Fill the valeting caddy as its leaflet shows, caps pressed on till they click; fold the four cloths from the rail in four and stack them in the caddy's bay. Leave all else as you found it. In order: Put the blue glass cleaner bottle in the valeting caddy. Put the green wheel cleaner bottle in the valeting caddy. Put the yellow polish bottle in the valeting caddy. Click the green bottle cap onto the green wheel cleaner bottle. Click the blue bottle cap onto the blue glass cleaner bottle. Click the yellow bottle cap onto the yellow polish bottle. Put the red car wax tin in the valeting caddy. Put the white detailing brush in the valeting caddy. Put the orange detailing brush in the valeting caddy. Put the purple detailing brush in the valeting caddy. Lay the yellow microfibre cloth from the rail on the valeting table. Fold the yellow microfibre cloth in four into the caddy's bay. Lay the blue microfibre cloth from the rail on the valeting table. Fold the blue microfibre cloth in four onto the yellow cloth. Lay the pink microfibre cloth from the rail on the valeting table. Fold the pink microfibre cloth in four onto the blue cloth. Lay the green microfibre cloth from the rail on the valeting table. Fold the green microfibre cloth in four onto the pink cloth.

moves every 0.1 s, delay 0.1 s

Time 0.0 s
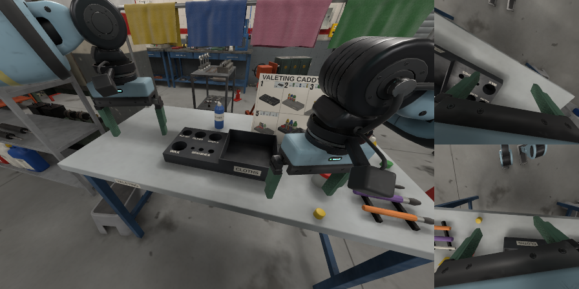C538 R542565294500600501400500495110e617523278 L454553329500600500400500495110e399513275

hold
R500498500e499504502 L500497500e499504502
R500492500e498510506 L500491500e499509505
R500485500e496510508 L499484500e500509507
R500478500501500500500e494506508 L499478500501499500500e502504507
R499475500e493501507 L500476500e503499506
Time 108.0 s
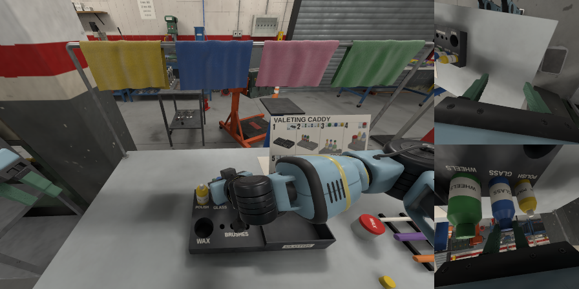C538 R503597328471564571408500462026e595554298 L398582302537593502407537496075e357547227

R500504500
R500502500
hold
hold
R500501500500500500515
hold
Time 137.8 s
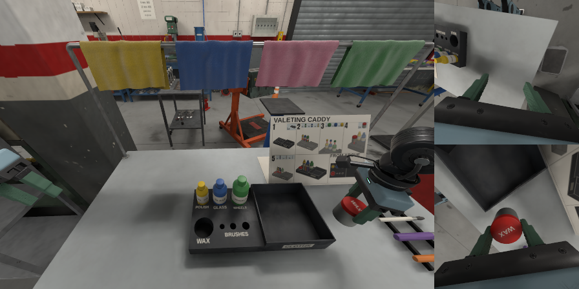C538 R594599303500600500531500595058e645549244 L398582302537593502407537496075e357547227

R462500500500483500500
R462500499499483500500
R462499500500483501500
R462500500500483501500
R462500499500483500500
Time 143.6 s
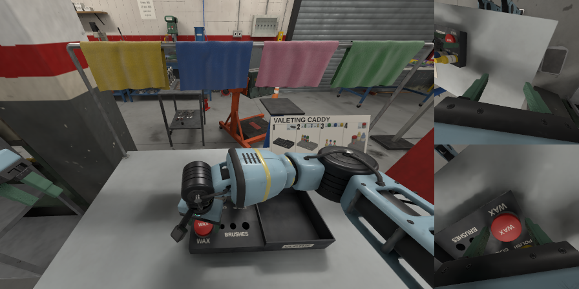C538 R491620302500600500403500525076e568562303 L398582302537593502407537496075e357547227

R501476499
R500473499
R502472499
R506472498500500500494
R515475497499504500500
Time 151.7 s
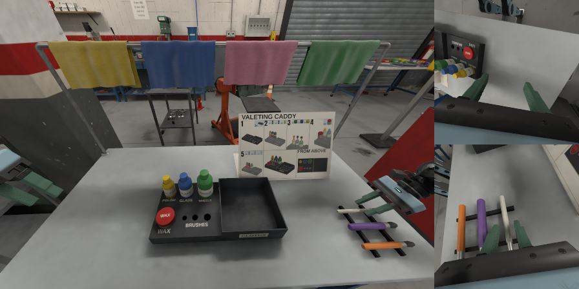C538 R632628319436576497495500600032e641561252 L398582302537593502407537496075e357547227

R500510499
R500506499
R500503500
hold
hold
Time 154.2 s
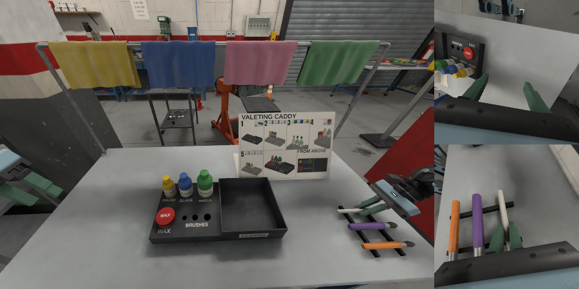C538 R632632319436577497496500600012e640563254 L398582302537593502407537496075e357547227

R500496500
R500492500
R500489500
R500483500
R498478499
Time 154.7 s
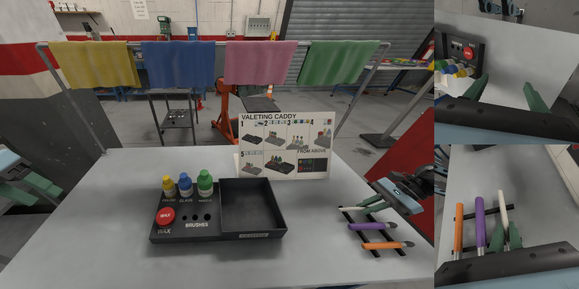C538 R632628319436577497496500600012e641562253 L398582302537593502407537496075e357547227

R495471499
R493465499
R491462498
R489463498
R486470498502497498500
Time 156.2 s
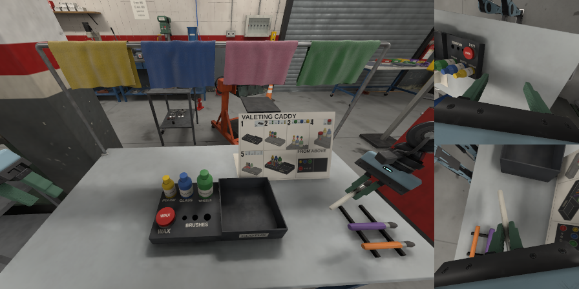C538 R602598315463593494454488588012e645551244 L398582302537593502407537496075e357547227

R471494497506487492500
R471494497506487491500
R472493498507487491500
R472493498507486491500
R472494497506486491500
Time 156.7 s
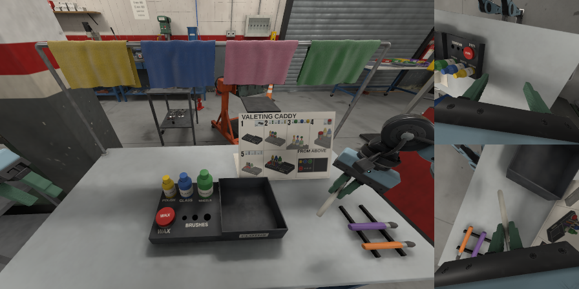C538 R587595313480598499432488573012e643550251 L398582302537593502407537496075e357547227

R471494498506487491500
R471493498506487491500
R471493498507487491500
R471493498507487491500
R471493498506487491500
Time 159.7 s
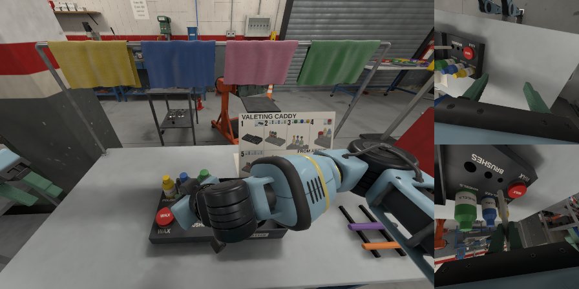C538 R475590309444564552432500427012e580557302 L398582302537593502407537496075e357547227

R496520499
R499517500
R500513500
R501508500
hold
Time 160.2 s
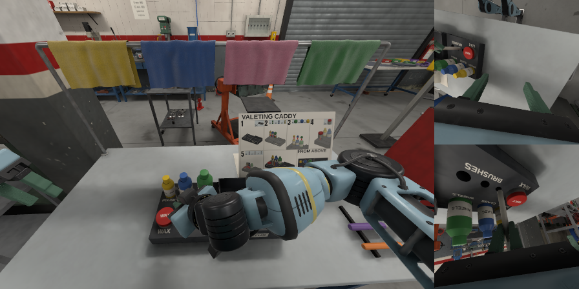C538 R474599308443564551433499426012e579563302 L398582302537593502407537496075e357547227

hold
R500500500500500499500
hold
hold
R499500501
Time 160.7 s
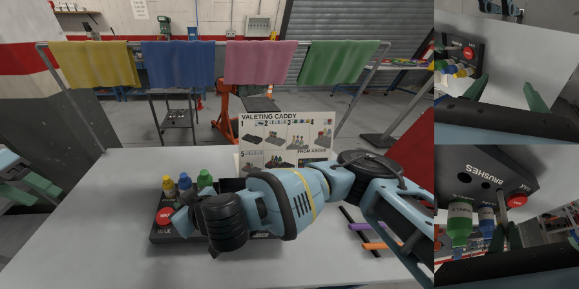C538 R474599308443565551433500426012e579563302 L398582302537593502407537496075e357547227

R498501502
R498502503
R498502504
R498502504
R498501502
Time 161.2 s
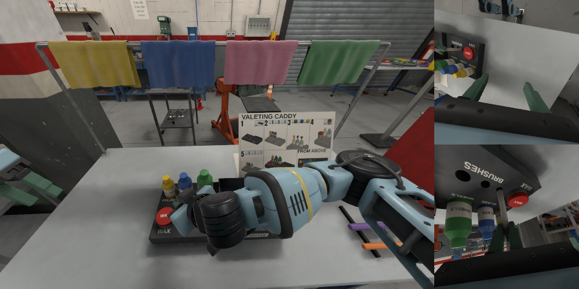C538 R473600310443565551433500426012e579563302 L398582302537593502407537496075e357547227

R499501501
hold
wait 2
R500501500
R500503500
R500505500
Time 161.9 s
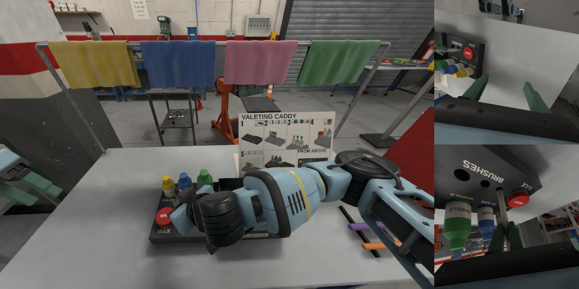C538 R472601310443565551433500426012e578564302 L398582302537593502407537496075e357547227

R500506500
R500506500
R500506500
R501505500
R501504500
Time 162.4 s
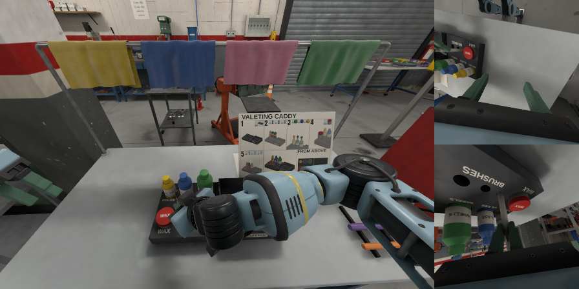C538 R472604310443565551433500426012e578566301 L398582302537593502407537496075e357547227

hold
hold
hold
R500502500
R500505500
R500509499
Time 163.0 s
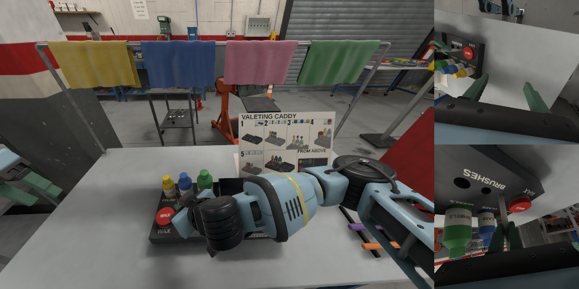C538 R473605310443565551433500426012e579567301 L398582302537593502407537496075e357547227

R500511499
R500511500
R500511500
R500509500
R500506500
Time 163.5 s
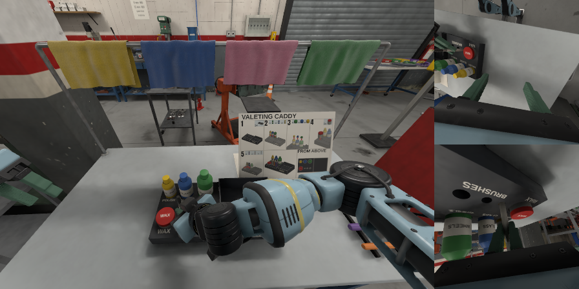C538 R473611310443565551433500426012e579570300 L398582302537593502407537496075e357547227

R500503500
hold
hold
R500501500500500500514
R500500500500500500516
hold
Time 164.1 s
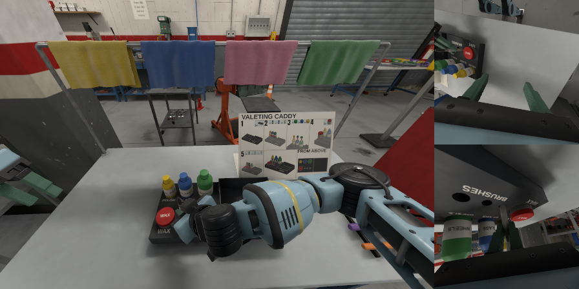C538 R473612310443564551433500426019e579571300 L398582302537593502407537496075e357547227

hold
hold
hold
hold
R502498499
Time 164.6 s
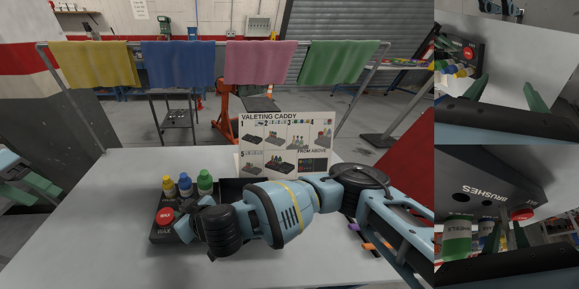C538 R473612310443564551433500426028e579571300 L398582302537593502407537496075e357547227

R504496497
R507492494
R510488490
R513485488
R516484487
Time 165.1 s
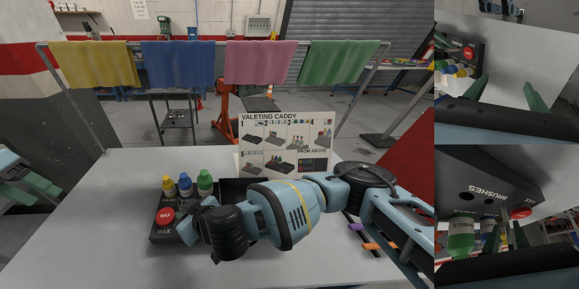C538 R475608308443564551433500426028e581569300 L398582302537593502407537496075e357547227

R518485488499502500500
R521487491498504500500
R526491496495508499500
R531494501492512498503e516490497
R533496503491514497500e517490497
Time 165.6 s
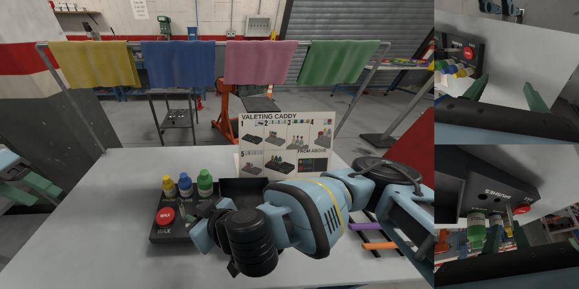C538 R486601302447566552428498430028e589565299 L398582302537593502407538496075e357547227

R534497503491515497500e518491496
R534497503491515498500
R534497503491514498500
R534497503491514497500
R534496503491515497503
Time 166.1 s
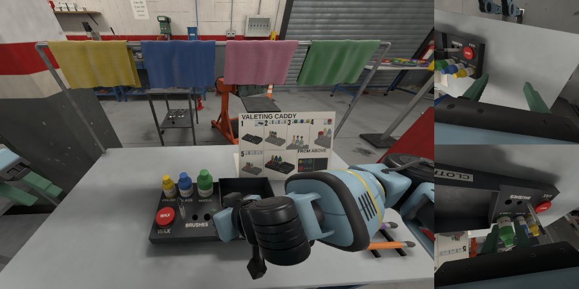C538 R505599304463577552413491452031e599561296 L398582302537593502407538496075e357547227

R534496503491515498500
R534497502491514498500
R534497502492514497500
R534496502491515497500
R534496502491515498500
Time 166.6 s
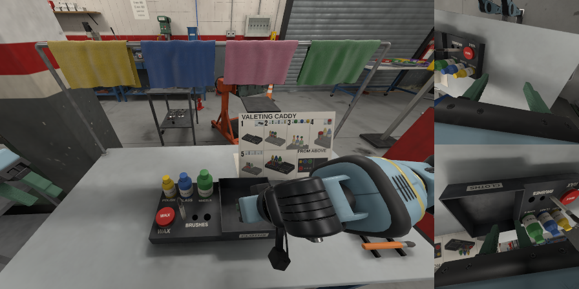C538 R523597305480587546403489479034e610557291 L398582302537593502407537496075e357547227

R534496502491514498503
R533496501491514498500
R533496501491515497500
R534496501491515497500
R534496501491514498500
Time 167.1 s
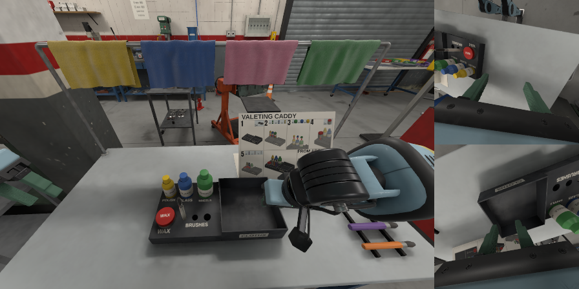C538 R541595306495594534401492508037e621554283 L398582302537593502407537496075e357547227

R534496501491514498500e517492483
R533497500492514498500e516492483
R532498499492514499500
R531499497491514501500
R531501495492514504500
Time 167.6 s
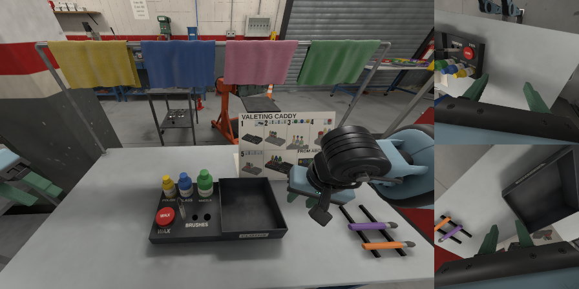C538 R559593306504598519406497534037e630551273 L398582302537593502407538496075e357547227

R530503494493513507500
R529504493493513508500
R528504493493514508500
R528504493493513508500
R529504493494513508500
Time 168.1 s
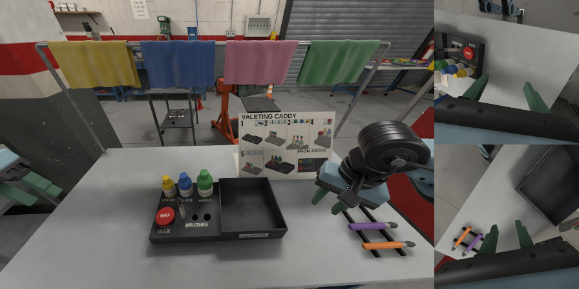C538 R575594303495600504418493558037e641551256 L398582302537593502407538496075e357547227

R529504493494513508500
R528504493493513508500
R528504493493514508500
R528504493493514508500
R529504493493513508500
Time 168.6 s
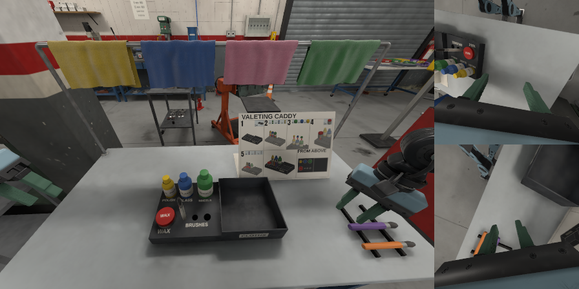C538 R591597299479598495437490577037e647549239 L398582302537593502407538496075e357547227

R529504494493513508500
R528504494493513508500
R528503494493513508500
R528503494493513507500
R528504494493513507500
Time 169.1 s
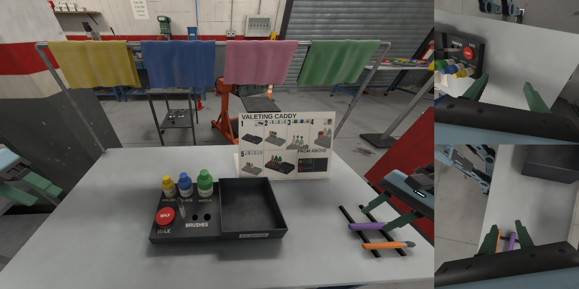C538 R606598295462592490459493591037e648546227 L398582302537593502407537496075e357547227

R527505494494513508500
R525507495494513508500
R524512496495511507500
R524518496497509507500
R524523497499508506500
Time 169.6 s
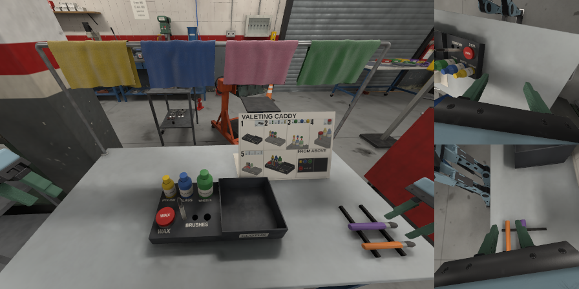C538 R620602293447584490481500598037e649545222 L398582302537593502407537496075e357547227

R523526498499507506500
R520525498499506505500
R516521498500505504500
R511514499500504503500
R507509499
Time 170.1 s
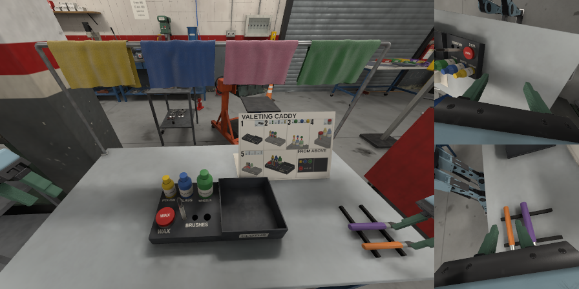C538 R631614291437578496494500600037e649546223 L398582302537593502407537496075e357547227

R503504500500501501500
hold
hold
R500500500
hold
R500503500
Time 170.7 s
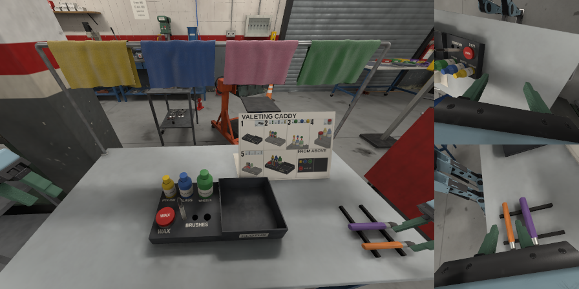C538 R633617291436576497496500600037e649547224 L398582302537593502407537496075e357547227

R500506500
R500510500
R501514500
R501519500
R500521500500500500497
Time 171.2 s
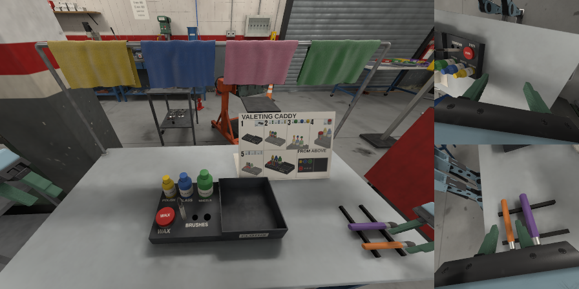C538 R634622291435576497496500600037e649548225 L398582302537593502407537496075e357547227

R500520500
R500517500
R501512500
R501507499
R500503500
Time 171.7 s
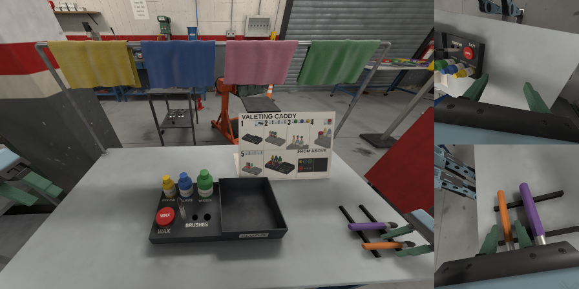C538 R634631291435576497496500600034e648550229 L398582302537593502407537496075e357547227

hold
hold
hold
R500500500500500500494
hold
R500500500500500500494
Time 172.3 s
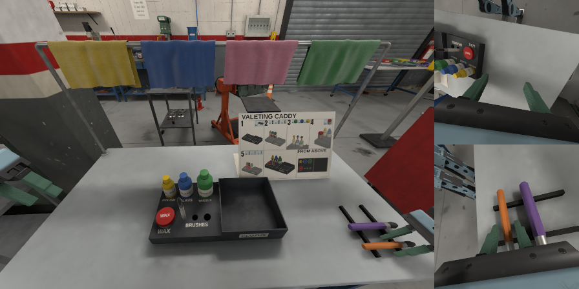C538 R634631291435576497496500600028e648551229 L398582302537593502407537496075e357547227

hold
R500500500500500500494
hold
R500500500500500500494
hold
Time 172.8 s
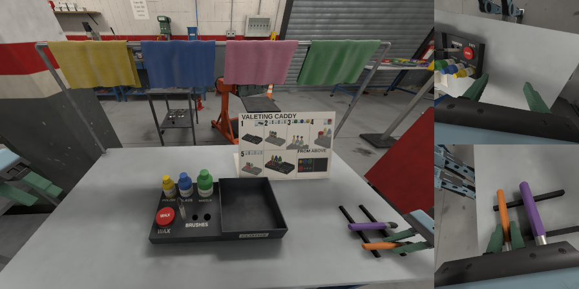C538 R634631291435576497496500600017e648551229 L398582302537593502407537496075e357547227

R500500500500500500494
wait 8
R500498500
R500496500
R500492500
R500488500
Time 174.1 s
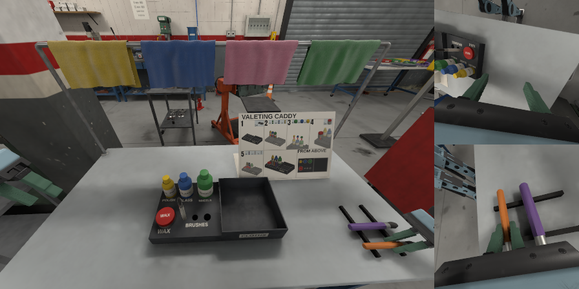C538 R634630291436576497496500600016e648550229 L398582302537593502407537496075e357547227

R499483500
R497477501
R495470501
R493464502
R491462502
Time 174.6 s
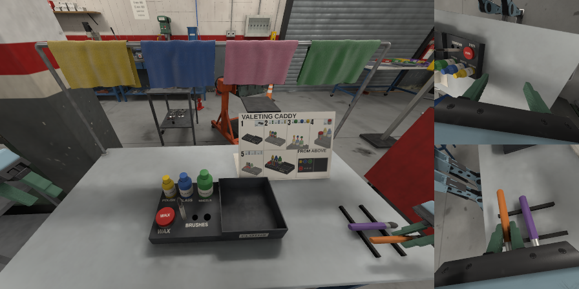C538 R632618292436577497496500600016e648547225 L398582302537593502407537496075e357547227

R489465503500499500500
R486472503502496498500
R483480503504492495500
R480487504506489493500
R478492505507488493500
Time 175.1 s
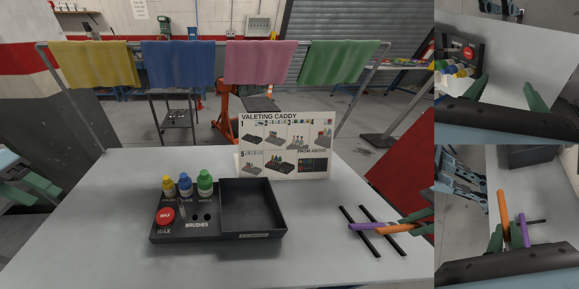C538 R625603293440580496488497599016e648544220 L398582302537593502407537496075e357547227

R476495505507487492500
R475496505507487492500
R475496504507487492500
R476495504507487492500
R476494505507487492500
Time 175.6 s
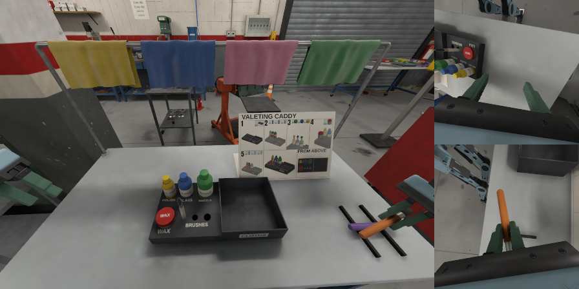C538 R612600295455589494463488592016e649544222 L398582302537593502407537496075e357547227

R476495506507487492500
R476495506508487492500
R475495505507487492500
R476494505507487492500
R476494506507487492500
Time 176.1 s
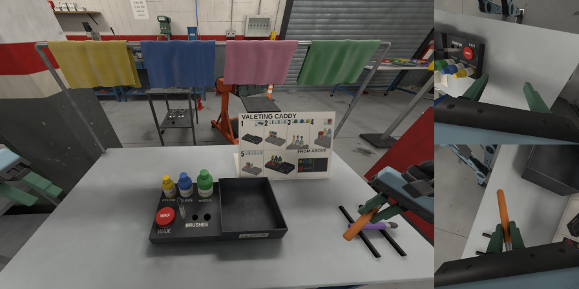C538 R599597298470595497440484579016e648546229 L398582302537593502407537496075e357547227

R475495506507487492500
R475495506507487492500
R476494506507486492500
R476494506507487492500e493504527
R475494506507487492500
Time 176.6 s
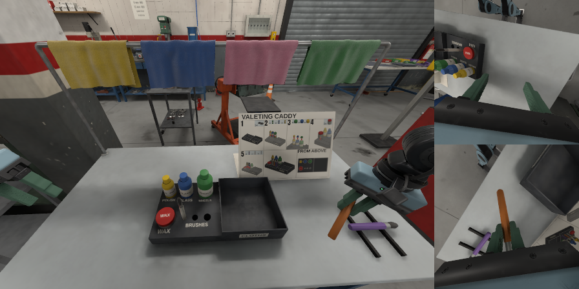C538 R586594301485599505421485559016e646550241 L398582302537593502407537496075e357547227

R475494506507487491500
R475494506507487491500
R477494506507488493500
R486496504504492496500
hold
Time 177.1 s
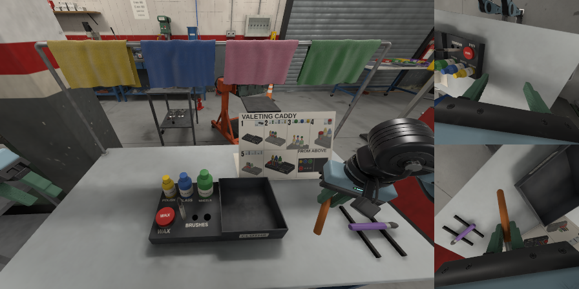C538 R573591304498599516408492538016e640552257 L398582302537593502407537496075e357547227

hold
hold
R489498503503495496500
R478495505506489493500
R471495505508486493500
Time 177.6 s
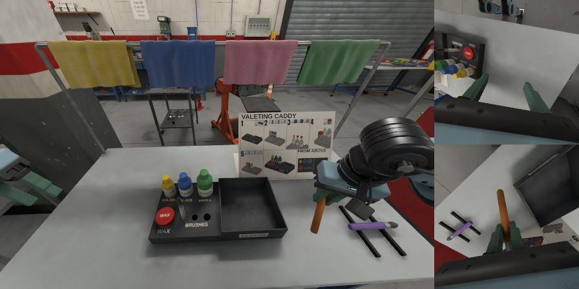C538 R569590305501598519405495532016e638553261 L398582302537593502407537496075e356547227

R470497504508486495500
R468498503508486499500e482501523
R465499502509486502500e484501519
R463500501509486503500e484503518
R461501501509485503500
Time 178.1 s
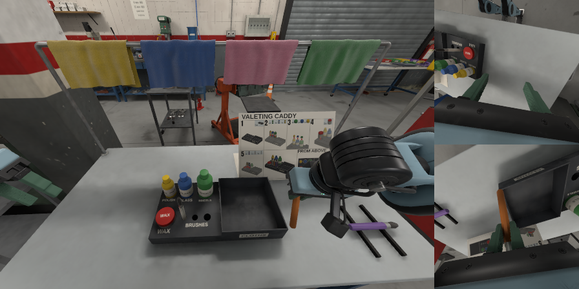C538 R552589307498594535400496506016e628554275 L398582302537593502407537496075e357547227

R462501501508485503500
R462501500508486504500
R462501500509486504500
R462501500509485503500
R462501500509485503500
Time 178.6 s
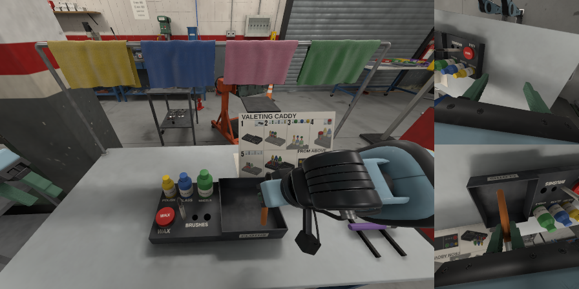C538 R532589308482587547403492478016e618558285 L398582302537593502407537496075e357547227

R462501499509486503500
R462500499509486503500
R462500499508485503500
R462501499508485503500
R462501499509485503500
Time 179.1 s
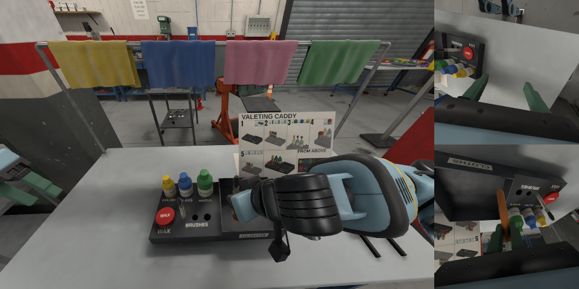C538 R511590307464577552413493451016e606562292 L398582302537593502407537496075e357547227

R462500499509486504500
R462500498508486504500
R464501499508486503500
R468502500508486503500
R474508504505491502500
